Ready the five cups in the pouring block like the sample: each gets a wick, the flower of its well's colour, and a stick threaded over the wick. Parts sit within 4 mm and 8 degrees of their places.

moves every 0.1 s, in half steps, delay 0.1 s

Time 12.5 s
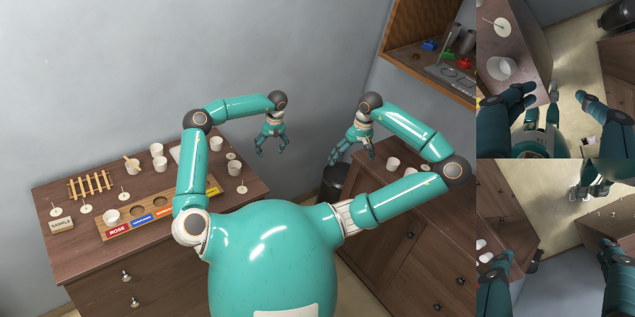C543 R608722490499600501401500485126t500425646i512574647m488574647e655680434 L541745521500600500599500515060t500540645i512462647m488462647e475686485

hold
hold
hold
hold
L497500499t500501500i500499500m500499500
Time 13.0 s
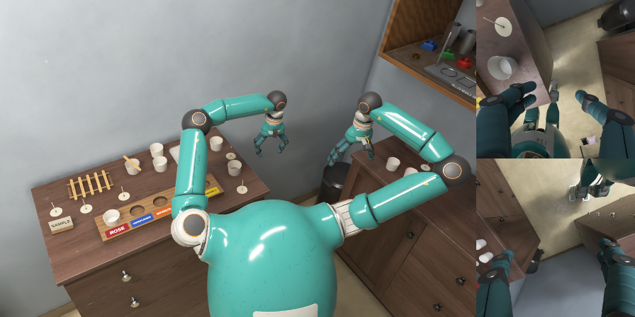C543 R608722490500600501401500485126t500425646i512574647m488574647e655680434 L541745521500600500599500515060t500540645i512462647m488462647e475686485

L489504499i500498500
L475510500
L450518502500502500500
L429524501
L414530502500502500500
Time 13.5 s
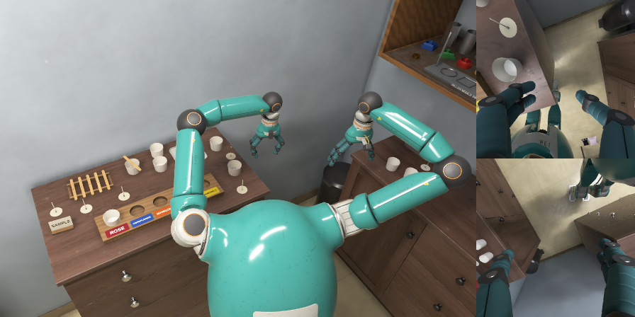C543 R608722490500600501401500485126t500425646i512574647m488574647e655680434 L534748521500600500599500514062t500540645i512461647m488461647e465687485

L410532504500504500500
L414530502
L422528502e435508482
L441520501498502501500
L464512500
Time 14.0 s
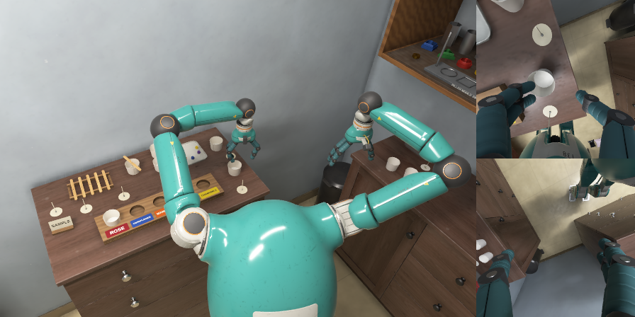C543 R608722490499600501401500485126t500425646i512574647m488574647e655680434 L513755522500600501599500512062t500540645i512461647m488461647e449689483

L483506500
hold
hold
hold
L504514499
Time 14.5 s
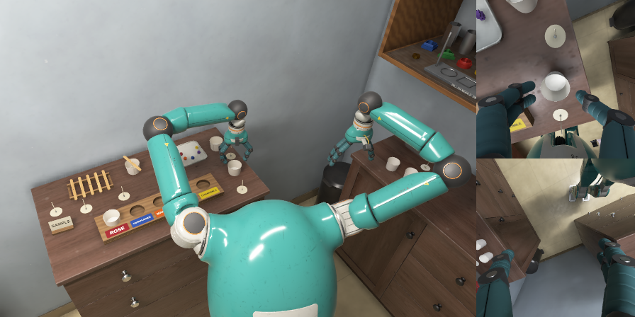C543 R608722490500600501401500485126t500425646i512574647m488574647e655680434 L508757522500600500599500511062t500540645i512461647m488461647e445690481

L503528497
L503534497
L499532498t500497500i500503500m500503500
L500526500i500502500m500502500
L500516500i500503500m500503500
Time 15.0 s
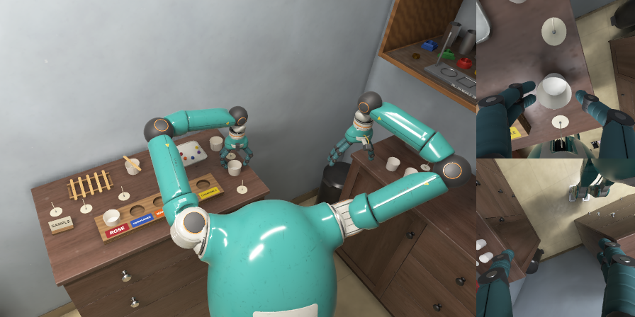C543 R608722490500600501401500485126t500425646i512574647m488574647e655680434 L508764521500600500599500511059t500538645i512462647m488462647e445694483

L500506500t500498500
Lt500500501i500501500m500501500
hold
Lt500499500i500501500m500502500
Lt500497499i500502499m500502499
L500500500t500499500i500501500
Lt500498500i500502500m500502500
Lt500498500i500503500m500502500
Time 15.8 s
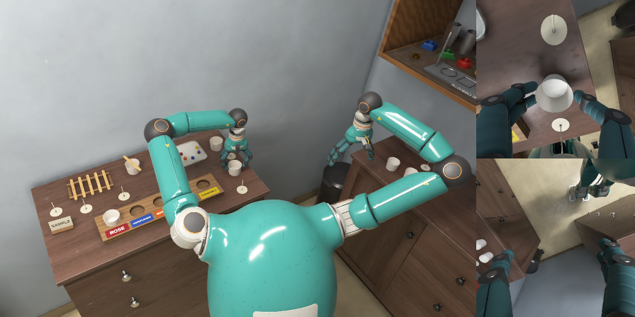C543 R608722490500600501401500485126t500425646i512574647m488574647e655680434 L508765521500600500599500511054t500536646i512465646m488466646e445694483

Lt500497500i500502500
Lt500499500i500502500
Lt500498500
Lm500502500
Lt500497500
Li500502500
Lm500502500
hold
L500494500t500499500
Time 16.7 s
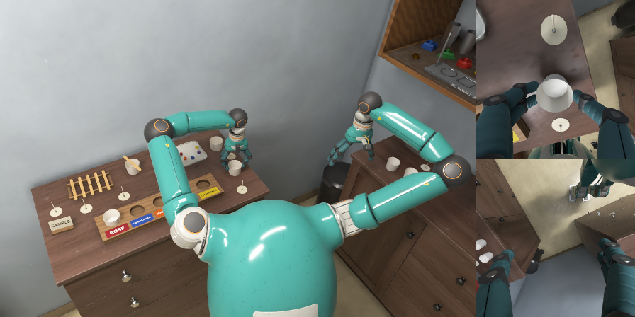C543 R608722490500600501401500485126t500425646i512574647m488574647e655680434 L508765521500600500599500511049t500533646i512467647m488467647e445694483

L500484500i500501500
L486474490m500501500
L463468473
L445470458
L434478451e436480450
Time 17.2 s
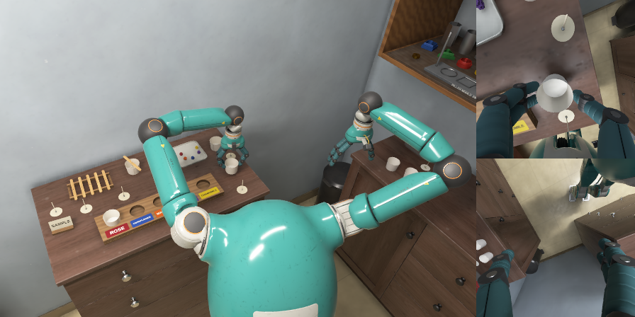C543 R608722490500600501401500485126t500425646i512574647m488574647e655680434 L502759516500600500599500511049t500534646i512467647m488467647e438691478

L431486448500500500500
L430492446
L431496448
L432498450
L443498458
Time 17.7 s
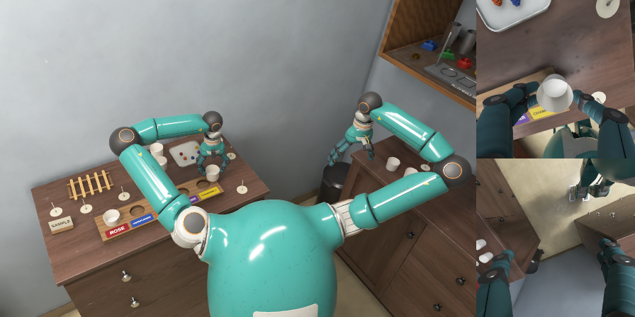C543 R608722490499600501401500485126t500425646i512574647m488574647e655680434 L483756502500600501599500511049t500533646i512467647m488467647e420690462

L463500473
L482500485
hold
hold
hold
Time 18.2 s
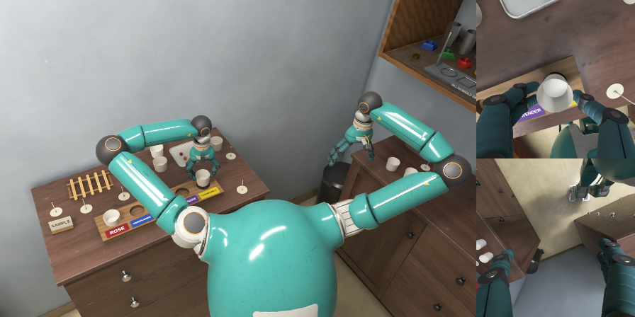C543 R608722490500600501401500485126t500425646i512574647m488574647e655680434 L478756498500600500599500511049t500533646i512467647m488467647e415691457

L499508503494500500500
L499518503490500501500
L501526502494500500500
L500526500e501504504
L499522498
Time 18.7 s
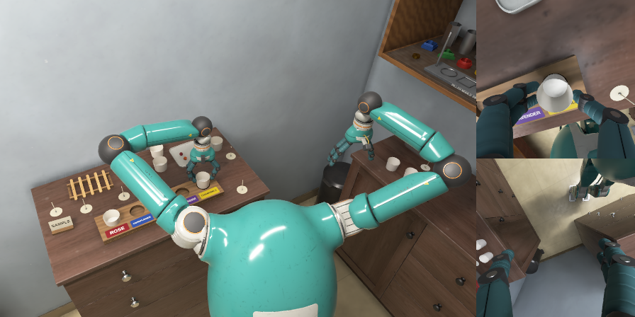C543 R608722490500600501401500485126t500425646i512574647m488574647e655680434 L478761498500600495599500511049t500533646i512467647m488467647e416692459

L500514500
Lt500499500m500501500
Lt500501500i500499500m500499500
Lt500503500i500497500m500497500
Lt500504500i500496500m500496500
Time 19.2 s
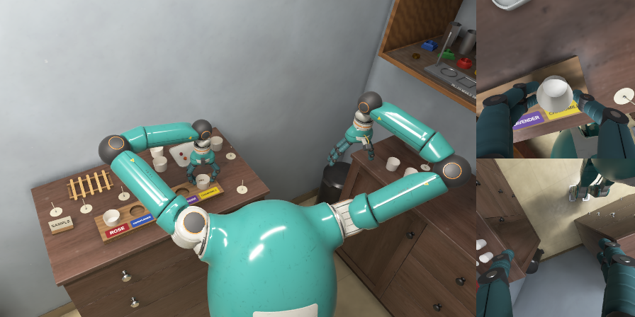C543 R608722490500600501401500485126t500425646i512574647m488574647e655680434 L478763498500600496599500511051t500534646i512466647m488467647e416693460

Lt500505500i500495500m500495500
Li500497500
Lm500498500
hold
hold
L500488500
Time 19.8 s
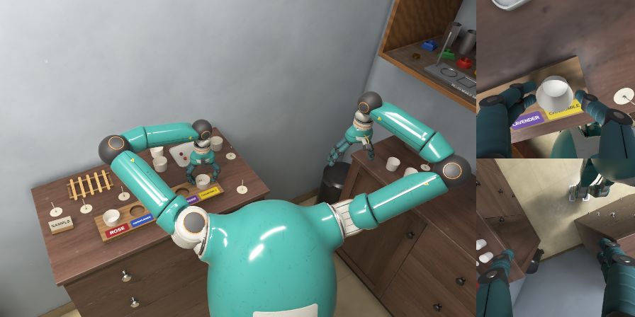C543 R608722490500600501401500485126t500425646i512574647m488574647e655680434 L478763498500600496599500511060t500539646i512463647m488462647e416693460

L496474501
L477464512
L454462526t500501500i500498500m500498500
L433472538502500499500
L420488545
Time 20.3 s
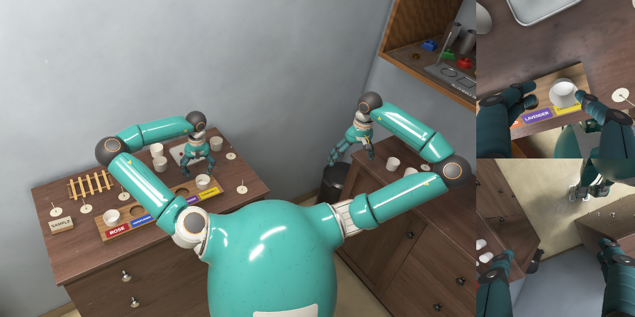C543 R608722490500600501401500485126t500425646i512574647m488574647e655680434 L469755503500600496599500511061t500540646i512461647m488461647e413692455

L415498548503500501500
L413502549503500501500e487510486
L413504549503500501500e490508489
L415506548504500501500e491510493
L419508547
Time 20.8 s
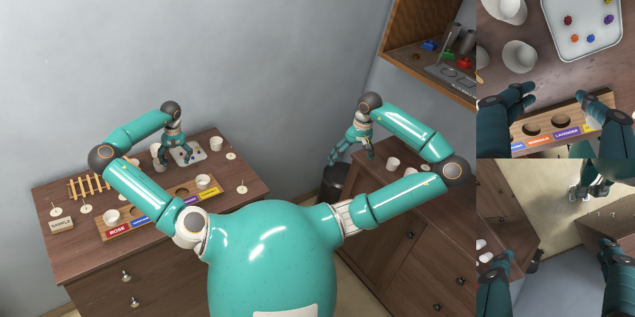C543 R608722490500600501401500485126t500425646i512574647m488574647e655680434 L446755517500600499599500511062t500540646i512461647m488461647e410696452

L426506543
L445506532
L467504520503500501500
L486502509
hold
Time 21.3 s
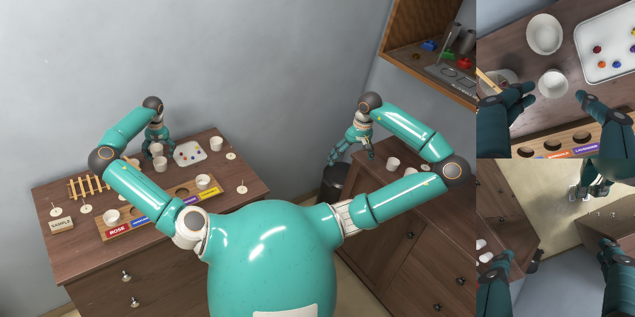C543 R608722490500600501401500485126t500425646i512574647m488574647e655680434 L433757524500600500599500511062t500540646i512461647m488461647e409698453

L500500500
hold
L500502500
L500512500
L498526501
L499534503
L501534502t500497500i500503500m500503500
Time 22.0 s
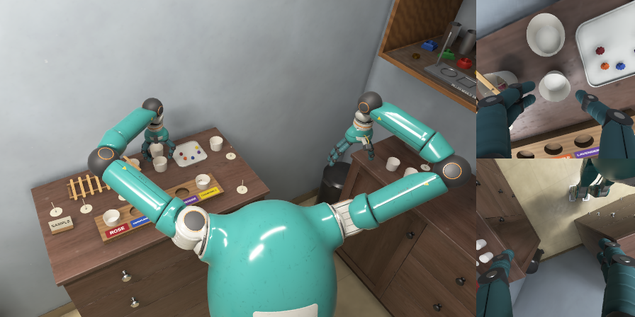C543 R608722490500600501401500485126t500425646i512574647m488574647e655680434 L433760524500600500599500511062t500540646i512461647m488461647e409700453

L500526500t500497499i500502500m500502500
L500514500t500498500i500503500m500503500
L500506500t500497500
Lt500499500
L500502500t500497500i500504500m500504500
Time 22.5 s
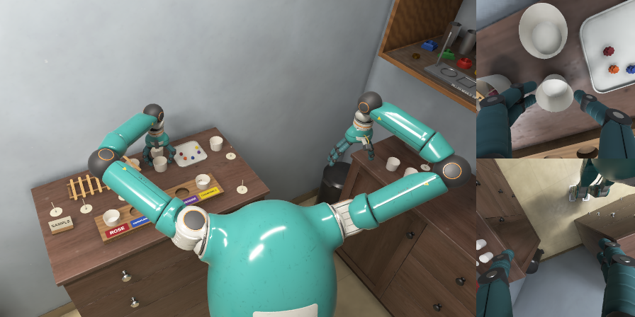C543 R608722490500600501401500485126t500425646i512574647m488574647e655680434 L433765524500600500599500511056t500536646i512464647m488463647e408701454

Li500502500m500502500
Lt500497500i500502500m500502500
Li500501500m500501500
Lt500498500i500502500m500502500
hold
Lt500498500i500502500m500502500
Li500502500m500502500
hold
L500496500
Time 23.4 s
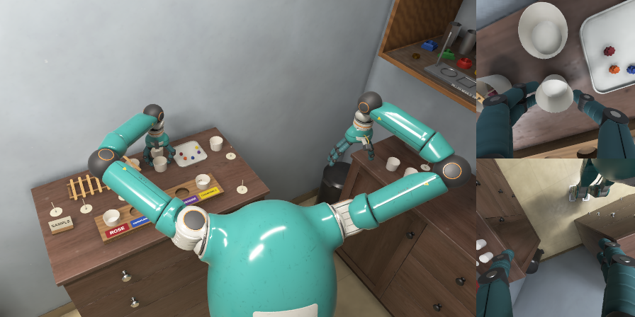C543 R608722490500600501401500485126t500425646i512574647m488574647e655680434 L433765524500600500599500511049t500533646i512467647m488467647e408701453

L499486498
L501474489i500501500
L506468456m500501500
L511470422e476482436
L514476400
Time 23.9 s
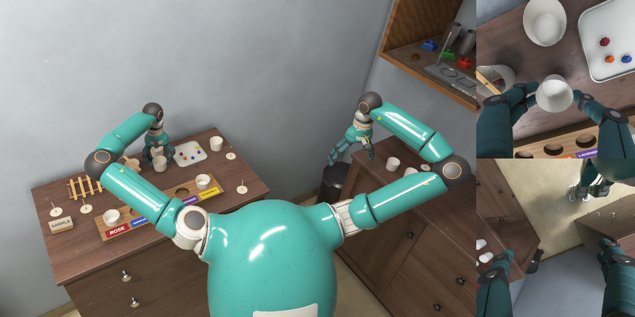C543 R608722490500600501401500485126t500425646i512574647m488574647e655680434 L434759515500600500599500511049t500533646i512467647m488467647e405698446

L517484390t500499500
L516492388
L517494390
L516496393
L515498402
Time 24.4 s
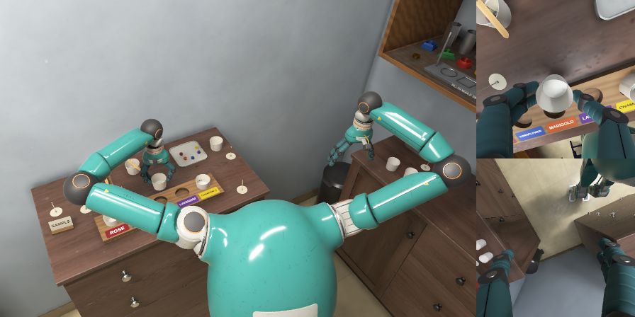C543 R608722490500600501401500485126t500425646i512574647m488574647e655680434 L438756489500600501599500511049t500533646i512467647m488467647e399699427

L511500427
L506500456
L504500480
L501500496
hold
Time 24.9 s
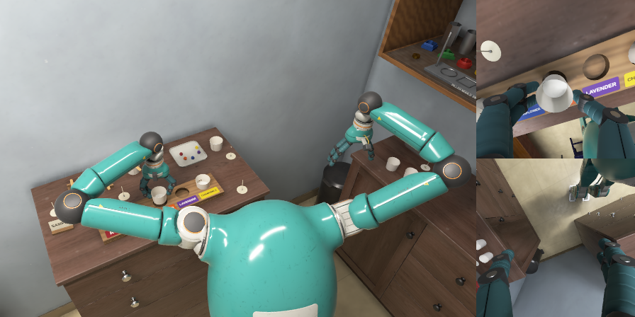C543 R608722490500600501401500485126t500425646i512574647m488574647e655680434 L440756475500600500599500511049t500533646i512467647m488467647e397702413

hold
L498510501501500497500
L498518501504500494500
L498526501
L500528500
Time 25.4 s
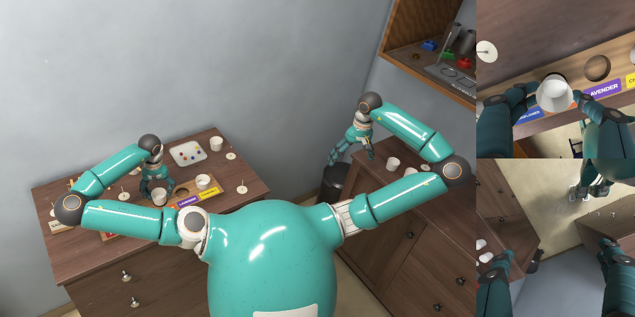C543 R608722490500600501401500485126t500425646i512574647m488574647e655680434 L440759475503600502599497511049t500533646i512467647m488467647e397703411

L500524500
L500514500502500499500
L500506500t500499500i500501500m500501500
L500502500t500501500i500499500m500499500
Lt500503500i500497500m500497500
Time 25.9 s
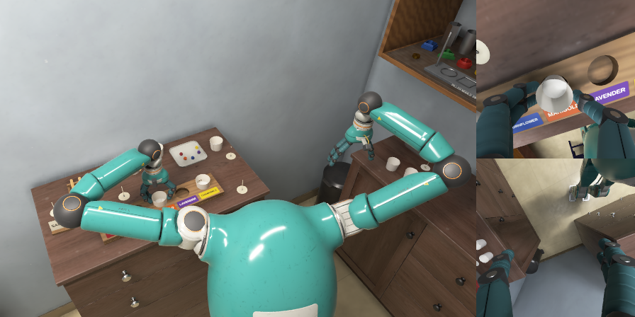C543 R608722490500600501401500485126t500425646i512574647m488574647e655680434 L440763475503600503599497511049t500533646i512467647m488467647e397704411

Lt500504500i500496500m500496500
Lt500506500i500495500m500495500
Lt500504500i500497500m500497500
hold
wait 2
L500486500
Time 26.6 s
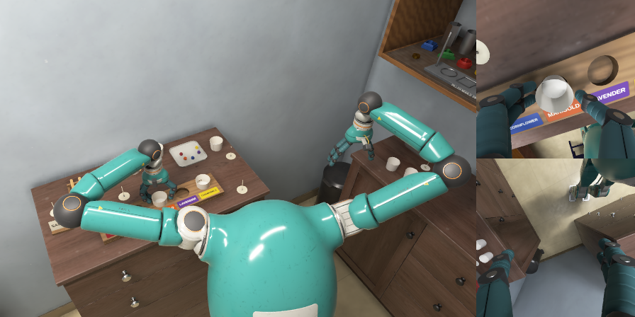C543 R608722490500600501401500485126t500425646i512574647m488574647e655680434 L440763475503600503599497511060t500539646i512462647m488462647e397704411

L499472504500496500500
L495464523500470500500
L490466546498442501500t500502500i500498500m500498500
L487476561498424501500
L488488570498416501500m500499500
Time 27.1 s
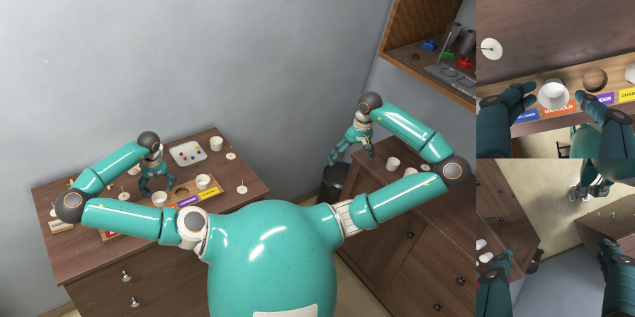C543 R608722490500600501401500485126t500425646i512574647m488574647e655680434 L439756482502600503592497539061t500540646i512462647m488461647e398701418

L486496570500412500500e512484559
L486498570501412502500e515480556
L484496571501412502500
L487500572500410500500
L487502572500410500500
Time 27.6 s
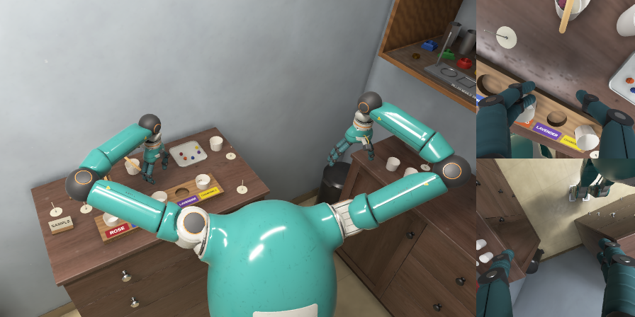C543 R608722490500600501401500485126t500425646i512574647m488574647e655680434 L435754501499600502535498594063t500541646i512461647m488461647e402698434

L486502570500412500500
L486500570500412500500
L486502570500410500500e528490556
L486504570500410500500e532488555
L486502570502412499500
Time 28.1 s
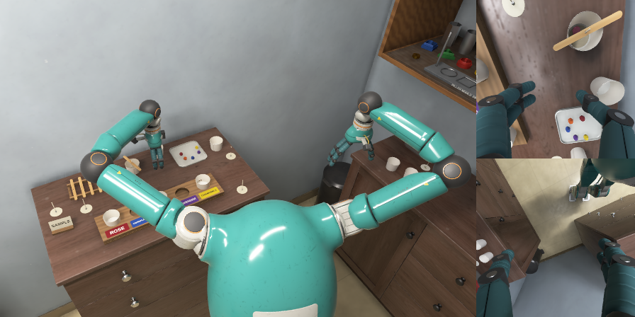C543 R608722490500600501401500485126t500425646i512574647m488574647e655680434 L431755520499600500455499589063t500541646i512461647m488461647e409695450

L484504571502412499500
L486504570500412500500
L488504568500414500500
L487504561502422499500
L490504546502442499500
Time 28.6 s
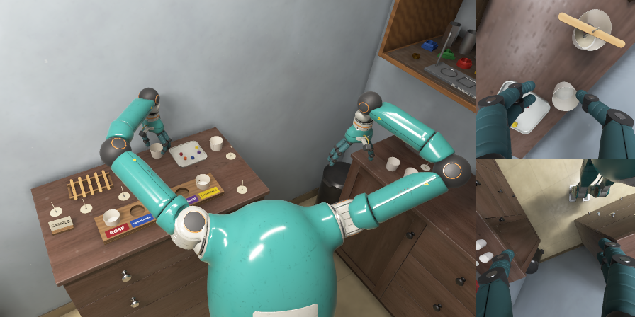C543 R608722490500600501401500485126t500425646i512574647m488574647e655680434 L428756537500600499407500536063t500541646i512461647m488461647e417697463

L493502528500464500500
L496500514500484500500
L499500504
hold
hold
